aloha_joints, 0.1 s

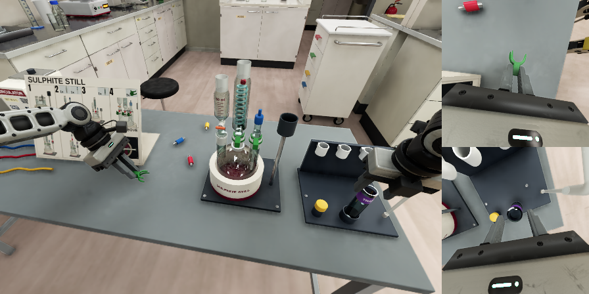R joints 96 67 -105 117 75 -74 65, 432 -293 146, 24 -5 -97, -21 -98 0, 49. L joints 79 62 -100 77 119 -65 -88, 465 324 68, -1 -47 -88, -100 3 0, 12. Torso joints 395. Base. Head 8 42. Camera 123 12 515, 74 10 -67, 14 -99 0
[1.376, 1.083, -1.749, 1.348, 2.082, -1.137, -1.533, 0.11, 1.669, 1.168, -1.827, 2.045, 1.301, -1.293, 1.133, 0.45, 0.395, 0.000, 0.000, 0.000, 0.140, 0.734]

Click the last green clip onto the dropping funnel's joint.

[1.413, 1.128, -1.757, 1.521, 2.006, -1.030, -1.247, 0.00, 1.669, 1.168, -1.827, 2.045, 1.301, -1.293, 1.133, 0.45, 0.395, 0.000, 0.000, 0.000, 0.138, 0.733]
